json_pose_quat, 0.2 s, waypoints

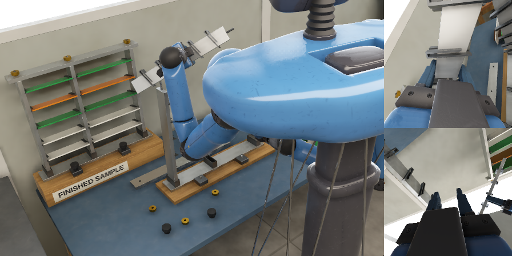R 463 -27 263, 98 21 3, -21 93 31, 42. L 613 157 518, 79 -51 -35, -52 -26 -81, 56. Base. Camera -755 605 1074, 81 -26 -52, -35 -93 -7
{"right": {"position": [0.463, -0.027, 0.263], "rotation": [0.692, 0.036, 0.697, 0.185], "gripper": 0.042}, "left": {"position": [0.613, 0.157, 0.518], "rotation": [0.132, -0.565, 0.594, -0.556], "gripper": 0.056}, "base": [0.000, 0.000, 0.000]}

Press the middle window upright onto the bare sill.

{"right": {"position": [0.462, -0.027, 0.263]}, "left": {"position": [0.601, 0.106, 0.488], "rotation": [0.057, -0.544, 0.619, -0.564], "gripper": 0.046}}
